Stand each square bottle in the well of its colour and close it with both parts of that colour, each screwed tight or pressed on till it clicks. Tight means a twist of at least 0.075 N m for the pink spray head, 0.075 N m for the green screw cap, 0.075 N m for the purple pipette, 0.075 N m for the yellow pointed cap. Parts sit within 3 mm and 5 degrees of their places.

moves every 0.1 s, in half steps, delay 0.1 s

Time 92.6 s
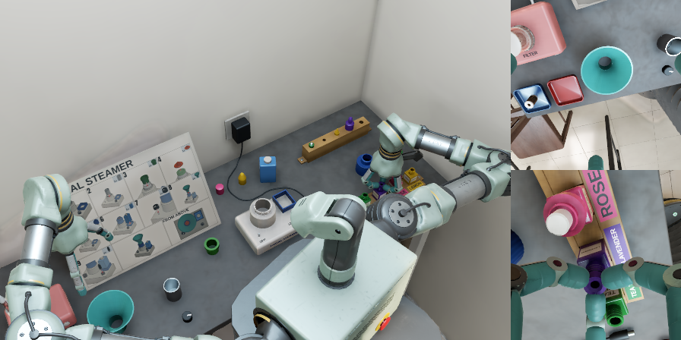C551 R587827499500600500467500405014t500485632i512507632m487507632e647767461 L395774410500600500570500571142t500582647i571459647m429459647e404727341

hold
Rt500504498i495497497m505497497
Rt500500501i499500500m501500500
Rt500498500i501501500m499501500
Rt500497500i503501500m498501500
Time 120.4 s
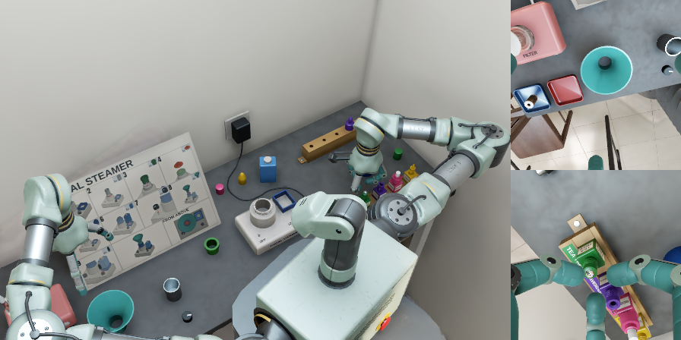C551 R567815493500600500546500589023t500480632i517510632m483510633e638757476 L396774410500600500570500571142t500582647i571459647m429459647e404727341

R363502540500458500500
R383516531500464502500
R414526522502474502500
R453522509502484502500
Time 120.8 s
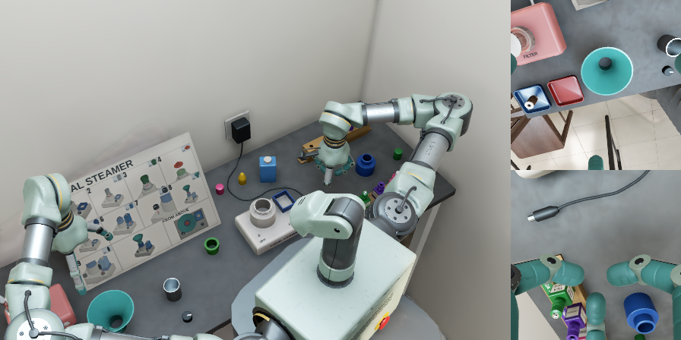C551 R547816500501600499526501597023t500480632i517510632m483510633e618749493 L395775410500600500570500571142t500582647i571459647m429459647e404727341

hold
hold
hold
R500498500
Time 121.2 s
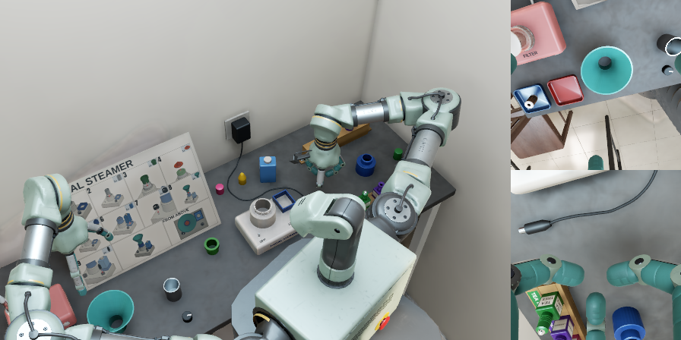C551 R543818501500600500521500598023t500480632i517510632m483510633e612748497 L396774410500600500570500571142t500582647i571459647m429459647e404727341

hold
Rt500498502i502501502m498501502
Rt500486510i514508511m487508511
Rt500463516i533519516m467519516
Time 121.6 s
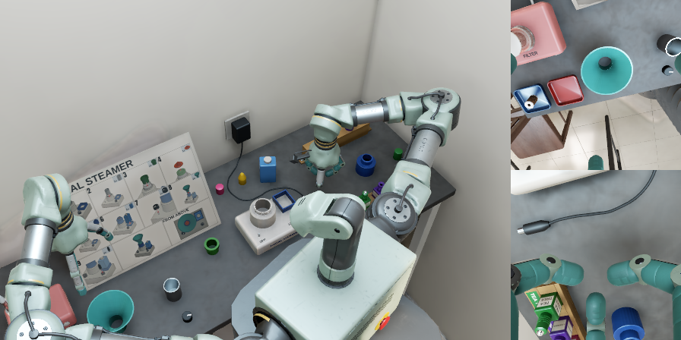C551 R542819501500600500521500598032t500476636i520512636m479512637e612748497 L395775410500600500570500571142t500582647i571459647m429459647e404727341

Rt500453512i546527511m454526511
Rt500456503i540523502m460523502
Rt500473498i524514498
hold
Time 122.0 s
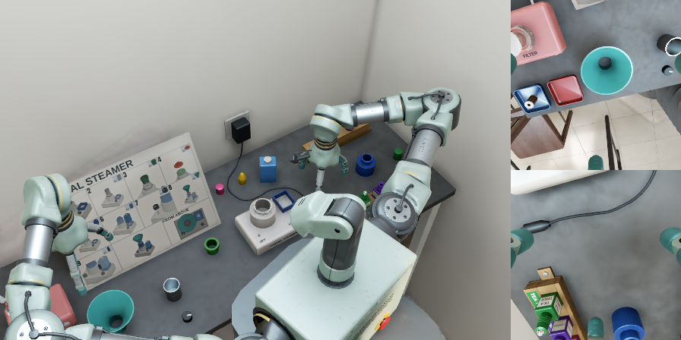C551 R543818501500600500521500598134t500426648i565538648m435538648e612748497 L396774410500600500570500571142t500582647i571459647m429459647e404727341

Rm497502499
hold
R496488499t500512500i492496500m508496500
R486472502500498500500t500513500i489494500m511494500e483484509
R469458507500494500500t500511499m510494500e466472516
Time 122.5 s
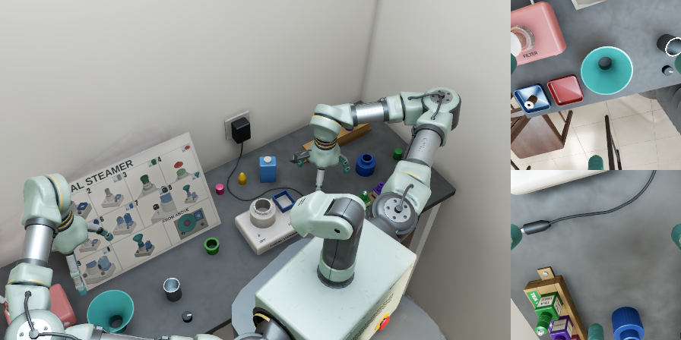C551 R542817501500600500521500598130t500429647i564537648m437537647e612748497 L396774410500600500570500571142t500582647i571459647m429459647e404727341

R451454512500488500500t500506499i492495499m509494500e447466523
R436460516500482500500t500505500i491495499m510494500e434472529
R426468520500478500500t500505500i491494500m510494500e424472530
R423476522500474500500t500505500i490494500m510494500
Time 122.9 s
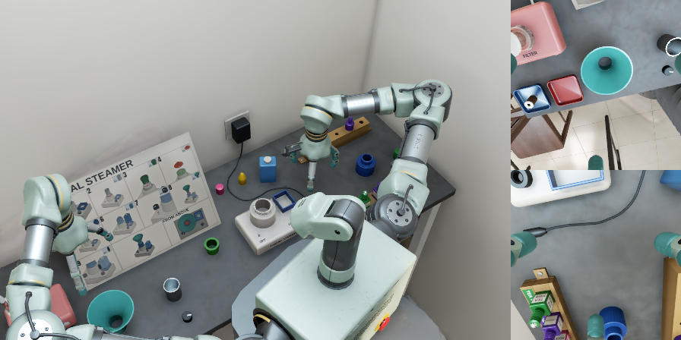C551 R533811504500600500513500599107t500436647i553531647m448530647e603743501 L395774410500600500570500572142t500582647i571459647m429459647e404727341

R421484523500472500500t500507500i490494500m510494500
R421488523500472500500t500508500i490494500m510494500
R420490521500472502500t500508500i490494500m510494500
R420496521500474502500t500508500i490494500m510494500
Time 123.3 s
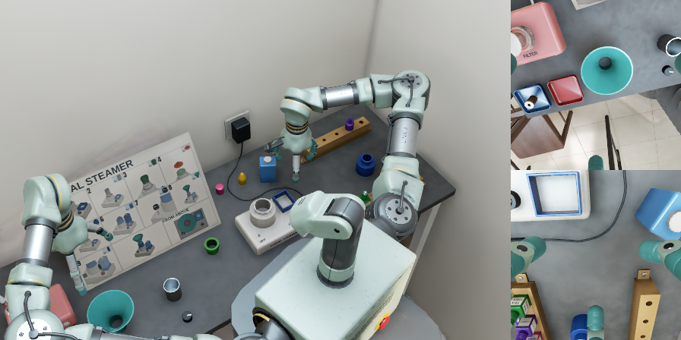C551 R520809508500600500497500600083t500446647i541524647m460523647e590739505 L395775410500600500570500571142t500582647i571459647m429459647e404727341

R420500521500474502500t500508500i490494500m511494500
R421502523500474500500t500509500i489494500m511494500
R419506523502472500500t500512500i489494500m511494500
R421510523502472500500t500512500i490495500m505497500
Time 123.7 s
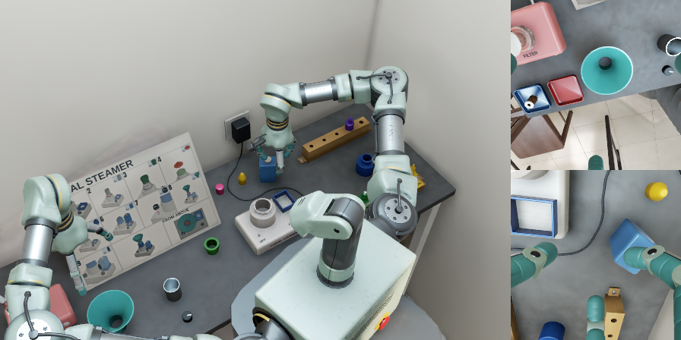C551 R507810512500600499483501598055t500457647i529516647m473516647e577738507 L395774410500600500570500571142t500582647i571459647m429459647e404727341

R421514523502472500500t500512500i495497500m504497500
R423518522500472502500t500512500i497498500
R425524522500472502500t500503499i495497498m507496498
R430532521500476502500t500509497i486492494m515492494
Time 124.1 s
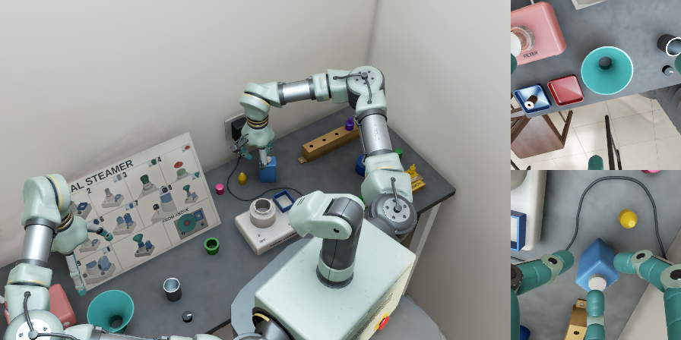C551 R494813516500600500467500595038t500471647i522513646m478512647e563739507 L395775410500600500570500571142t500582647i571459647m429459647e404727340

R436542518500480500500t500503499i498498499m503499499
R450558514502486500500t500509498i493496497m506497497
R467576509t500499502i507504503m492505503
R483586505
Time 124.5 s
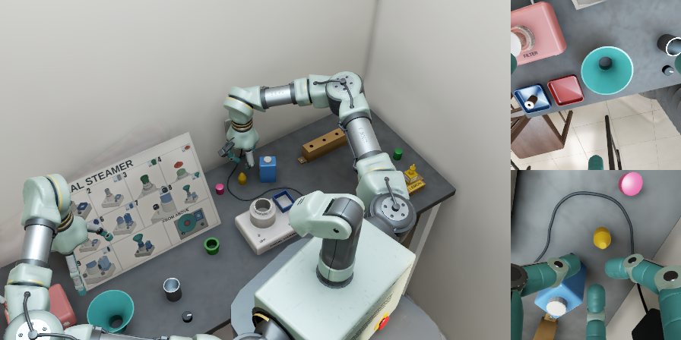C551 R485822518501600500459501591023t500477645i516509644m485509644e552744507 L395775410500600500570500571142t500582647i571459647m429459647e404727340

R494584501500498502500i507504503
R500564498
R504538497
hold
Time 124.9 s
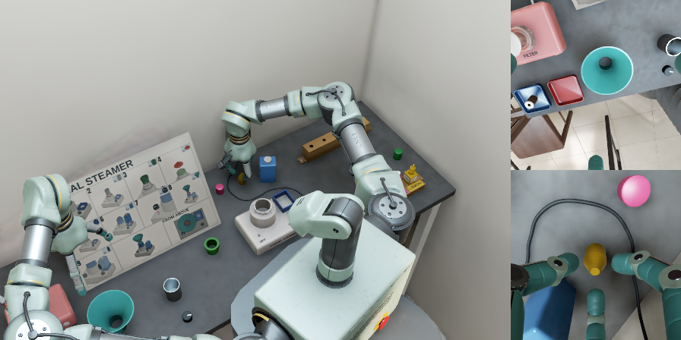C551 R484834518500600499458500591035t500474647i522513647m478513646e550752507 L395775410500600500570500571142t500582647i571459647m429459647e404727340

hold
hold
hold
R502508500502500500500
R502518500
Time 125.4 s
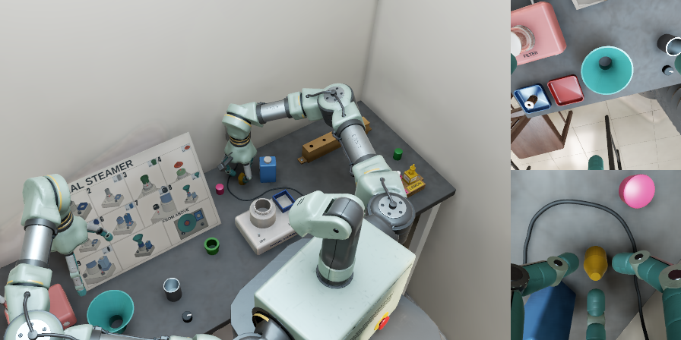C551 R484834518500600500458500591036t500474647i522513647m478513646e550752507 L395774410500600500570500571142t500582647i571459647m429459647e404727340

R502528498
R502530498
R502522498
hold
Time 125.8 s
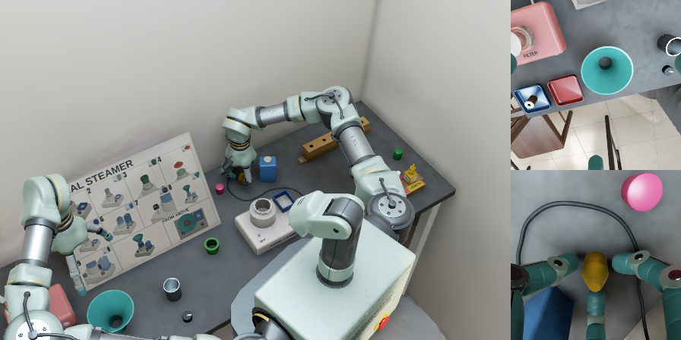C551 R484839518500600500458500591036t500474647i522513647m478513646e549755506 L395775410500600500570500571142t500582647i571459647m429459647e404727340

hold
Rt500505500i496498500m503498500
Rm504497500
Rt500506500i495497500
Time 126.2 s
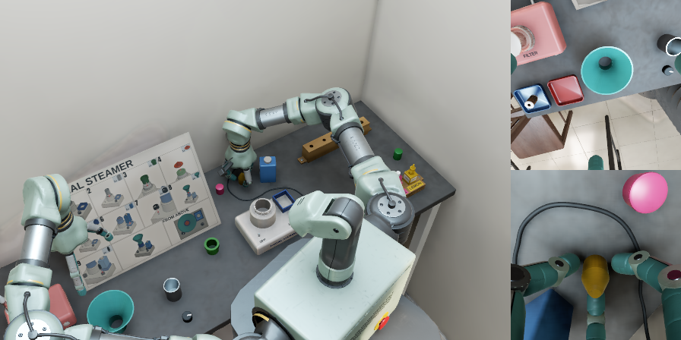C551 R484840518500600500458500591030t500477647i520511647m480512647e549755506 L395775410500600500570500571142t500582647i571459647m429459647e404727340

Rt500506500i495497500m504498500
Rt500505500i495497500m504498500
Rt500506500i495497500m504498500
Rt500502499i497498499m502499499
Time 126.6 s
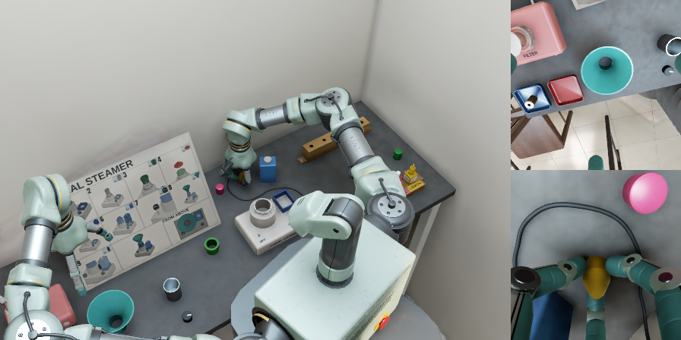C551 R484840518500600500458500591021t500483647i516509648m483510647e549755506 L395775410500600500570500571142t500582647i571459647m429459647e404727340

Rt500505497i493496496m506496497
Rt500508495i489494493m510494494
Rt500509495i488493493m511493494
Rt500509496i489494494
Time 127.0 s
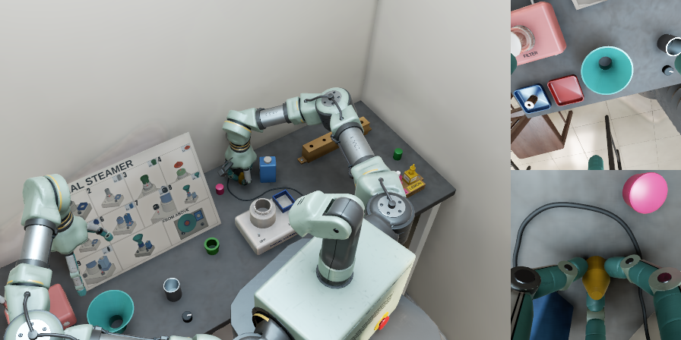C551 R484840519500600500458500591019t500483646i515509646m484509646e549755506 L395775410500600500570500571142t500582647i571459647m429459647e404727340

Rm511494495
hold
hold
R502474498
R502448500
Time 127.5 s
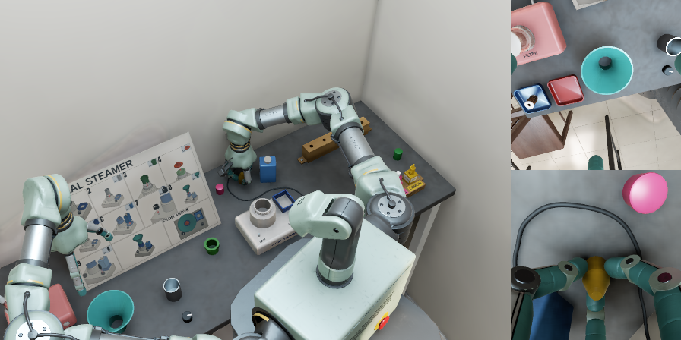C551 R484839518500600500458500591019t500483646i515509646m484509646e549755506 L395775410500600500570500571142t500582647i571459647m429459647e404727340

R502412500
R506390497
R518384497498502500500
R536392496498504500500
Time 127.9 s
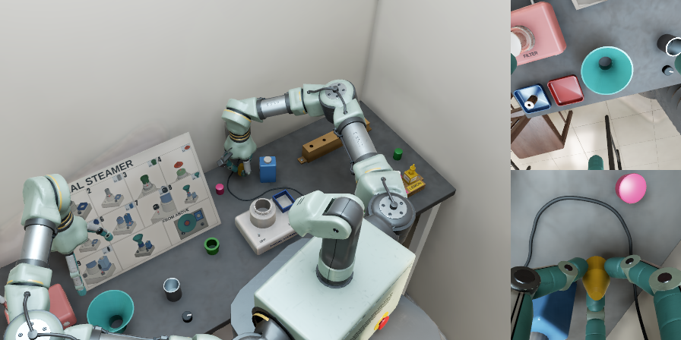C551 R484824519500600501458499591019t500483646i515509646m484509646e552746507 L395775410500600500570500571142t500582647i571459647m429459647e404727340

R570404495498510500500
R600412494500516500500
R631422493500522500500
R647432493500526500500
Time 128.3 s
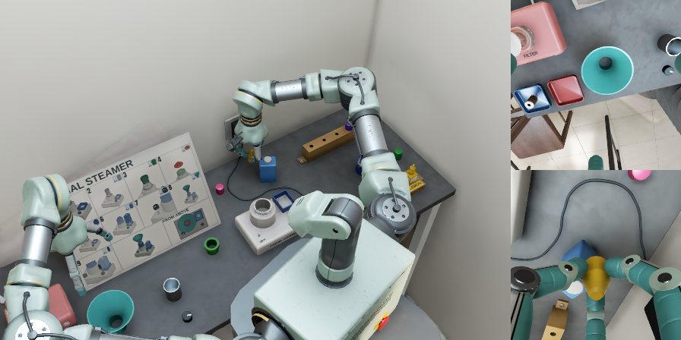C551 R495811518500600500463500593019t500483646i515509646m484509646e562739507 L395775410500600500570500571142t500582647i571459647m429459647e404727340

R655446494500526500500
R659454491498526500500
R659462491498526498500i490493495
R661468491498528498500
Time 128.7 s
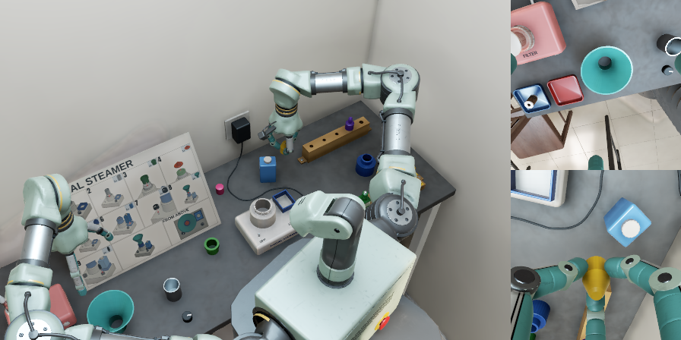C551 R522802517499600500478500598019t500483646i515509646m484509646e593736504 L396774410500600500570500572142t500582647i571459647m429459647e404727340

R661474493500528498500
R663480490500528498500
R664486490500526498500
R664490490500526498500
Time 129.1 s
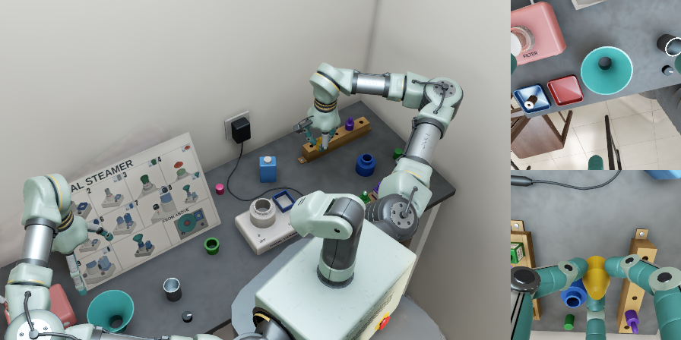C551 R548798517499600500494500600019t500483646i515508647m484509646e616743494 L396774410500600500570500571142t500582647i571459647m429459647e404727341

R664494490500526498500
R663500490500528498500
R663506490498528498500
R663512492498528498500e584548406
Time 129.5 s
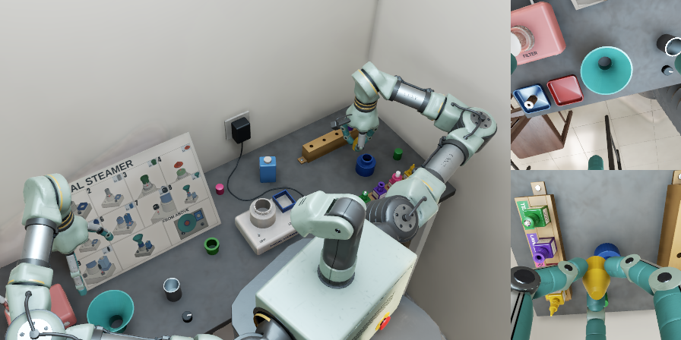C551 R574798516499600500509500600019t500483646i515508647m484509646e634757481 L396774410500600500570500572142t500582647i571459647m429459647e404727341

R663520492500528498500e579520400
R663530492502526498500e575494397
R649542493502524498500e566478403
R628554492502520498500e550472419
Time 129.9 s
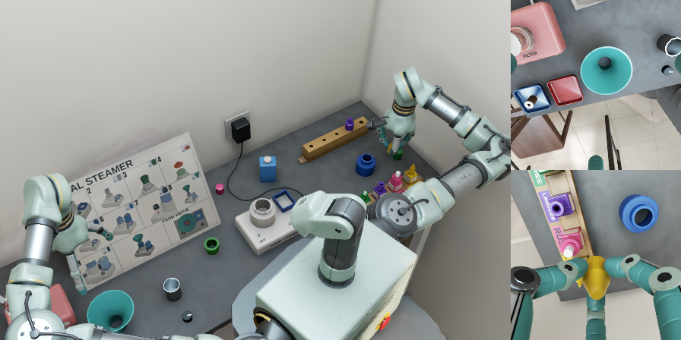C551 R600803515499600500523500597019t500483646i515508647m484509646e647759464 L396774410500600500570500571142t500582647i571459647m429459647e404727341

R592560493502514498500e532476444
R558560497502508498500e519486465
R528542498e508492485
R512524498
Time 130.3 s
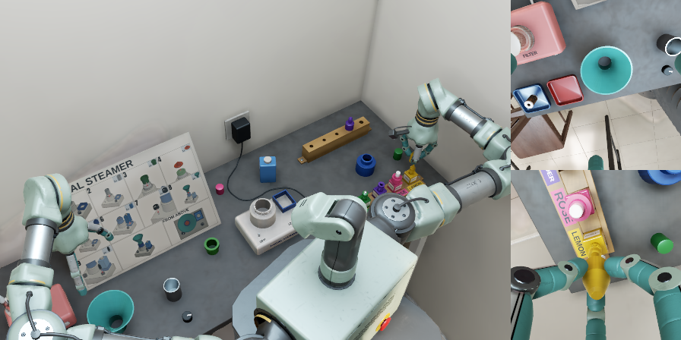C551 R612813515500600500529500596019t500483646i515508647m484509646e651756456 L396774410500600500570500571142t500582647i571459647m429459647e404727341

hold
hold
hold
R499506494
R499516494
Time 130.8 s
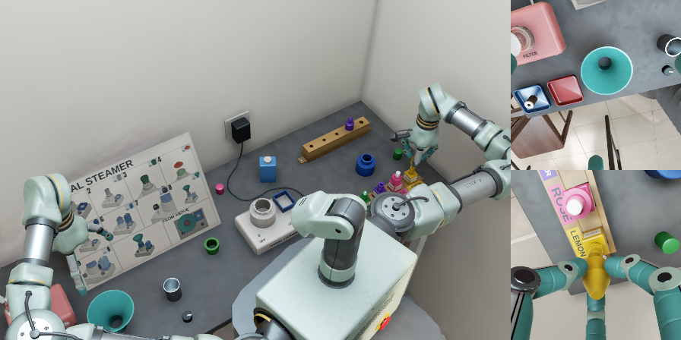C551 R612814514500600500529500596019t500483646i515508647m484509646e651756455 L396774410500600500570500571142t500582647i571459647m429459647e404727341

R499528494
R499532496
R501530496
R502526498
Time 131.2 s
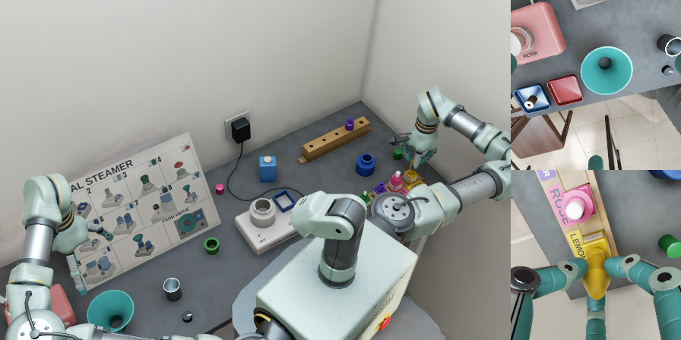C551 R612819514500600500529500596019t500483646i515508647m484509646e651757455 L396774410500600500570500571142t500582647i571459647m429459647e404727341

R502522498
R500520498t500508497
R499512496
Ri489495494
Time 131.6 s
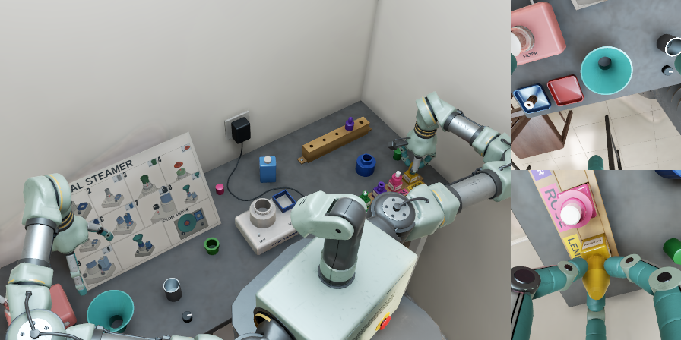C551 R612823514500600500529500596019t500483647i515508646m484509646e651758455 L396774410500600500570500571142t500582647i571459647m429459647e404727341

hold
hold
R502500498500526500500e497512505
R502500498500554500500
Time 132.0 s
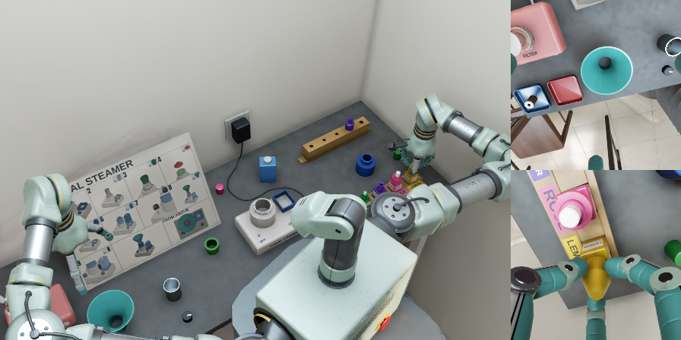C551 R612823514500600501529500596019t500483646i515509646m484510646e651758455 L396774410500600500570500571142t500582647i571459647m429459647e404727341

R500500498500594500500e495528505
R502500498500622500500
R502500498500640502500m510492495e494538501
R502500498500648502500
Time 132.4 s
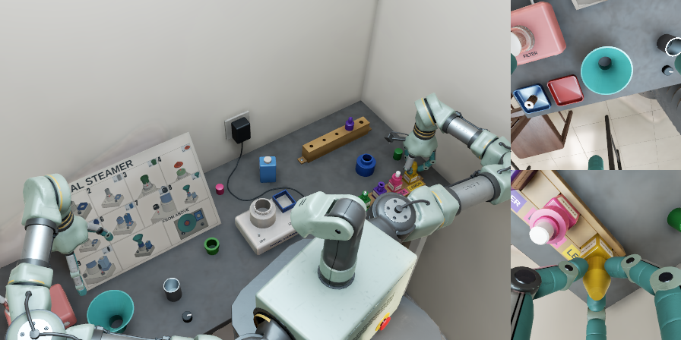C551 R612823514500600500578500563019t500483646i515509646m484510646e651762455 L395774410500600500570500571142t500582647i571459647m429459647e404727341

R502500498500650500500e492542501
R502500498500650500500
R502502498500652500500e490544502
R501502496500652500500
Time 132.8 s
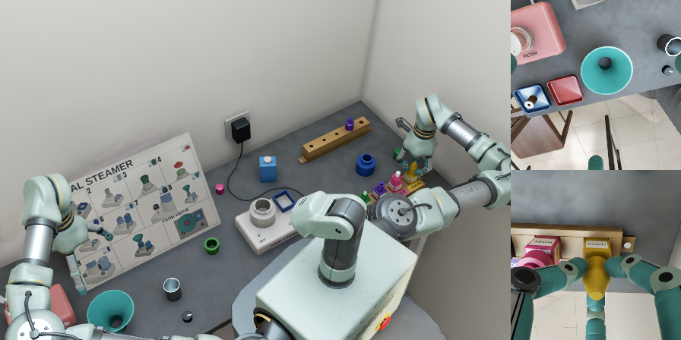C551 R612823515500600500599500486019t500483647i515509646m484509646e650769455 L396774410500600500570500571142t500582647i571459647m429459647e404727341

R501502496500652500500e492526503
R501500496500652500500e496512503
R501500496500650500500e498504502
R501500496500650500500e499498504
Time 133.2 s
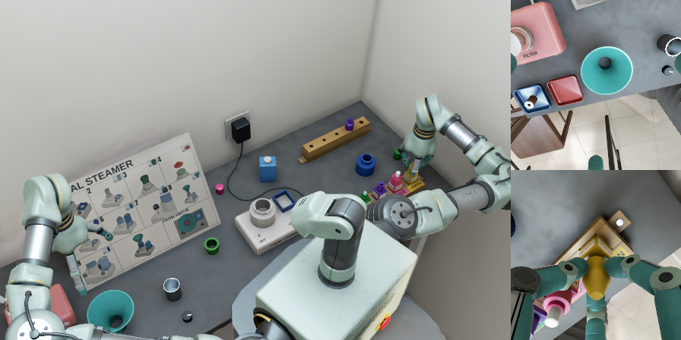C551 R612824515500600500557500418019t500483647i515509646m484509646e649772455 L396775410500600500570500571142t500582647i571459647m429459647e404727341

R499500496500650500500
R499502496500652500500e499498504
R499502496500652500500
R501500496500652500500e499496504
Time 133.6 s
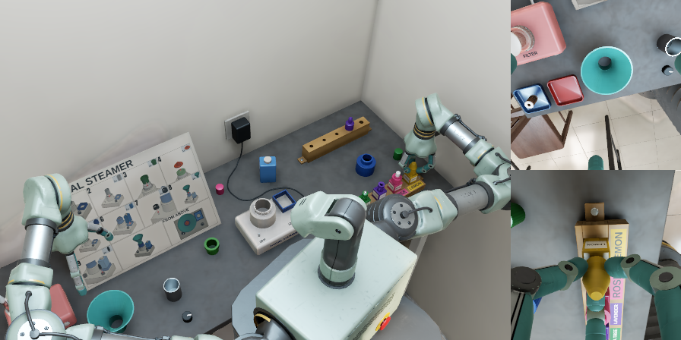C551 R612824515500600500478500402019t500483647i515509646m484509646e649772455 L396774410500600500570500571142t500582647i571459647m429459647e404727341

R501500496498652500500
R501500496498652500500e500496502
R499502496500652500500e500496502
R499500496500650500500
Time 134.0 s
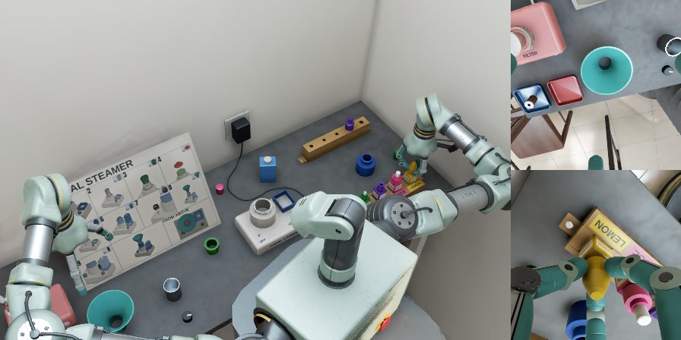C551 R612824515500600500419500442019t500483647i515509646m484509646e649772455 L396774410500600500570500571142t500582647i571459647m429459647e404727341

R499500496500650500500e498502502
R499500496500650500500e498504502
R500500498500652500500e500496502
R500500498500648500500
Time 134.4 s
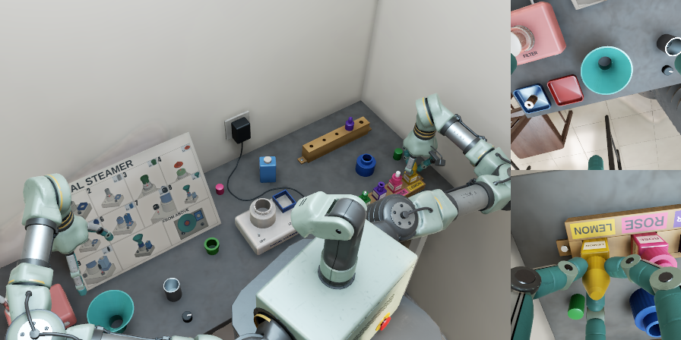C551 R612824514500600500405500530019t500483647i515509646m484509646e649772455 L396774410500600500570500571142t500582647i571459647m429459647e404727341

R500500498500632500500e498500502
R502500498500606500500
R502500498500570500500t500509496i490495496m510494495
hold
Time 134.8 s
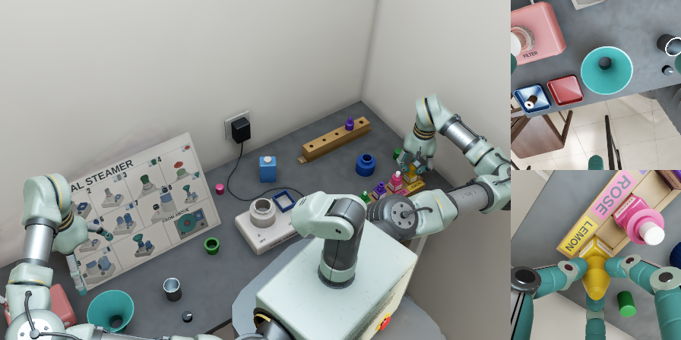C551 R612824514500600500441500581019t500483647i515509646m484509646e649773455 L396774410500600500570500571142t500582647i571459647m429459647e404727341

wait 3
Rt500506497i492496496m507495496
Rt500502499i497499499m503498499
Rt500499500i501500500m499500500
Rt500498500i502501500m498501500
Rt500497500i503502500m497502500
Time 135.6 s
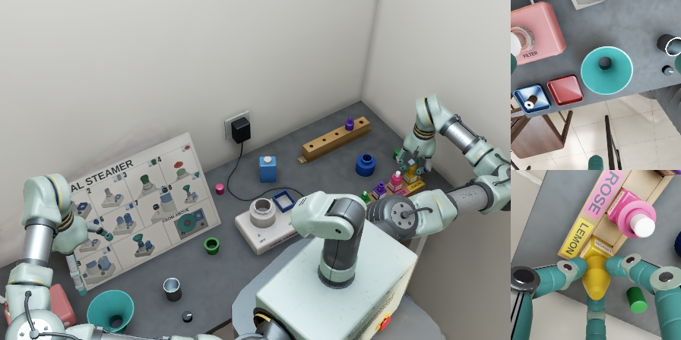C551 R612824515500600500446500584022t500482647i517509647m483510646e649773455 L395774410500600500570500571142t500582647i571459647m429459647e404727341

Rt500496500i503502500m496502500
Rt500495500i503502500
R499496496
R499496496500496500500i501501500
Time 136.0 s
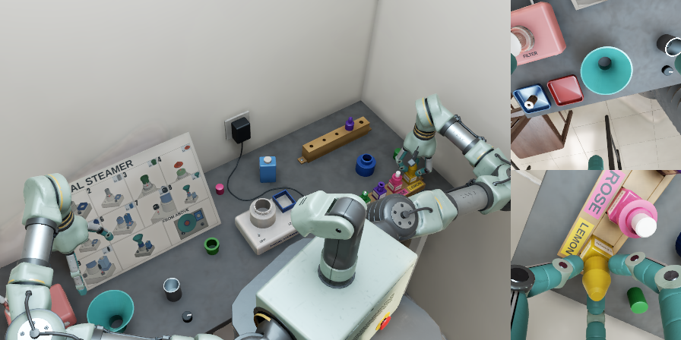C551 R612824515500600500446500584029t500478647i520511646m480512646e649773455 L396774410500600500570500571142t500582647i571459647m429459647e404727341

R499496496500476500500
R500494498500450500500
R500494498500414500500
R502494498500388500500e505468505
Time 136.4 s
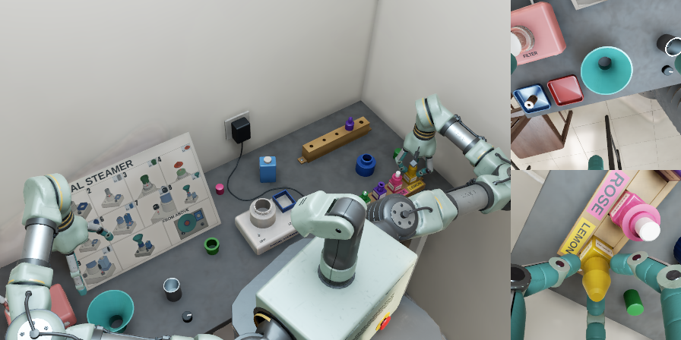C551 R612824515500600500434500575032t500476647i521512646m479512646e649771455 L396774410500600500570500571142t500582647i571459647m429459647e404727341

R501496496500370500500
R502496498500362500500
R500496498500360500500e503464508
R500496498500360500500
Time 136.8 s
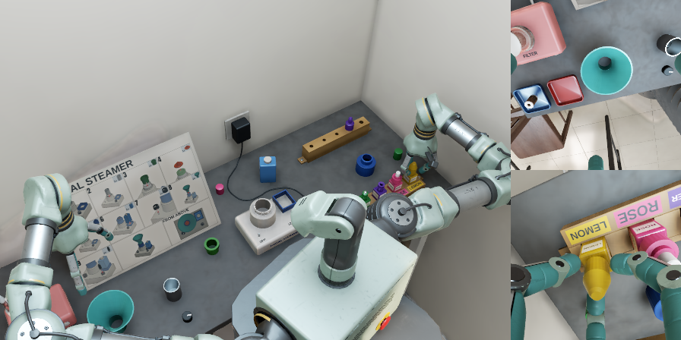C551 R613824514500600500401500514032t500476647i521512646m479512646e650764455 L396774410500600500570500571142t500582647i571459647m429459647e404727341

R500496498500360500500e501474506
R499496496500360500500
R499496496500358500500
R500496498500358500500e499466508
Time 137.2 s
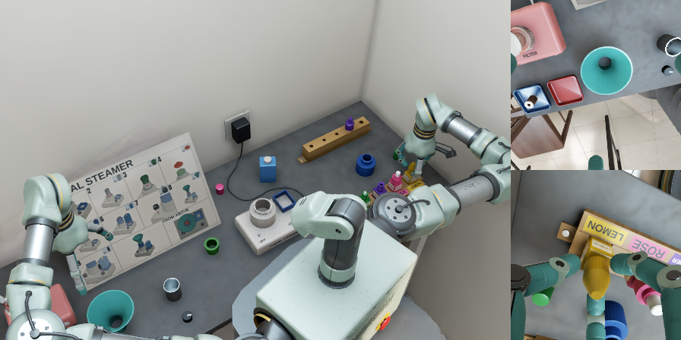C551 R612824515500600500419500441032t500476647i521512646m479512646e651760456 L396774410500600500570500571142t500582647i571459647m429459647e404727341

R500496498500358500500
R500496498500360500500e499472506
R502498498500360500500
R502496498500360500500e499478504
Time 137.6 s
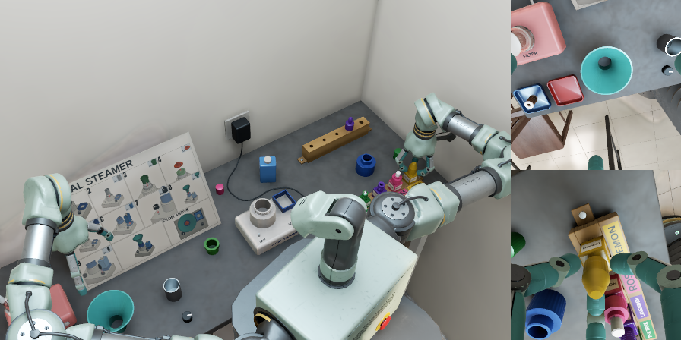C551 R612824514500600500484500401032t500476647i521512646m479512646e651754456 L396774410500600500570500571142t500582647i571459647m429459647e404727341

R501496496500358500500
R500496498500358500500
R499498496500358500500e497480507
R500498498500360500500
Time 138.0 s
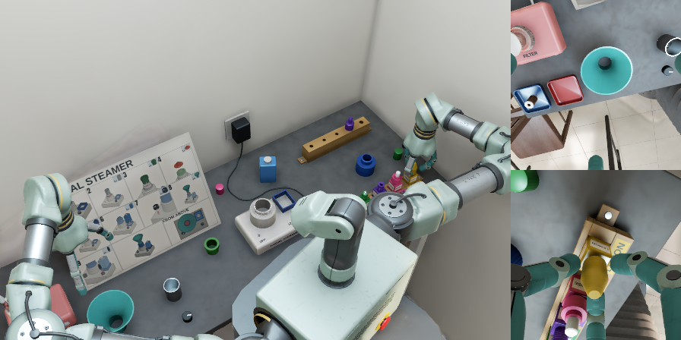C551 R612824514500600500558500419032t500476647i521512646m479512646e651750457 L396774410500600500570500571142t500582647i571459647m429459647e404727341

R500496498500360500500
R502496498500360500500e497476505
R502496498500360500500
R502496498500362500500e497484505
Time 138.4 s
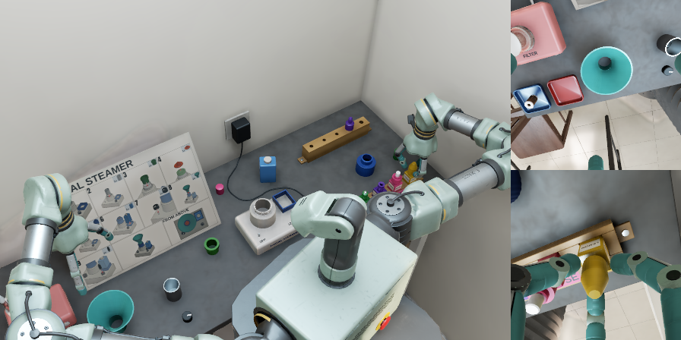C551 R612824515500600500598500483032t500476647i521512646m479512646e650747457 L396774410500600500570500571142t500582647i571459647m429459647e404728341

R499496496500378500500
R500496498500400500500t500504500i496498500m503498500
R499498496500436500500t500505500
Rt500505500i496498500m504498500
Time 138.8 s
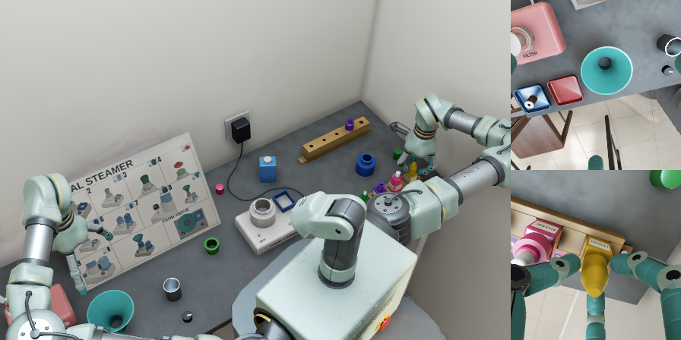C551 R612824514500600500589500546029t500478647i519511647m480511646e650744458 L396774410500600500570500571142t500582647i571459647m429459647e404727341

Rt500505500i496498500m504498500
Rt500505500i496498500
R502496498t500499500i500499500m504498500
Rt500503499i496497498m503498499
